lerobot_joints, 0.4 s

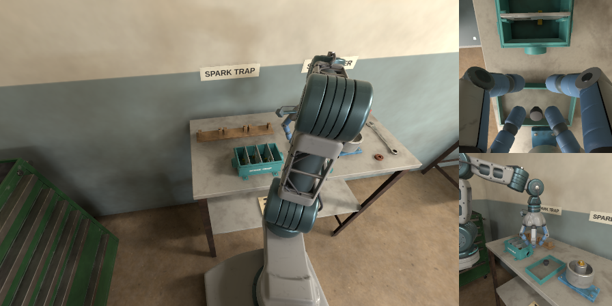R joints 16 15 0 111 0 68 18, 493 -208 119, 0 0 -100, 67 -75 0, 44, tips 0 -32 157, 31 0 157, 0 32 157, -32 0 157. Torso joints 540. Base. Camera 17 148 650, 65 -13 -75, -20 -98 0
{"j1.pos": 15.9, "j2.pos": 14.8, "j3.pos": 0.4, "j4.pos": 111.5, "j5.pos": -0.1, "j6.pos": 67.9, "j7.pos": 17.5, "grip.pos": 28, "thumb_x.pos": 0.0, "thumb_y.pos": -31.7, "thumb_z.pos": 156.8, "index_x.pos": 31.2, "index_y.pos": 0.0, "index_z.pos": 157.2, "middle_x.pos": 0.0, "middle_y.pos": 31.6, "middle_z.pos": 157.2, "ring_x.pos": -31.8, "ring_y.pos": 0.0, "ring_z.pos": 157.0, "t1.pos": 540.3, "forward.pos": 0.0, "left.pos": 0.0, "turn_left.pos": 0.0}

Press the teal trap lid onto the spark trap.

{"j1.pos": 22.9, "j2.pos": 15.5, "j3.pos": 9.1, "j4.pos": 104.4, "j5.pos": 0.6, "j6.pos": 66.3, "j7.pos": 10.1, "grip.pos": 28, "thumb_x.pos": 0.0, "thumb_y.pos": -31.8, "thumb_z.pos": 156.7, "index_x.pos": 31.1, "index_y.pos": 0.0, "index_z.pos": 157.1, "middle_x.pos": 0.0, "middle_y.pos": 31.7, "middle_z.pos": 157.1, "ring_x.pos": -31.9, "ring_y.pos": 0.0, "ring_z.pos": 156.9, "t1.pos": 540.3, "forward.pos": -0.1, "left.pos": 0.0, "turn_left.pos": 0.0}
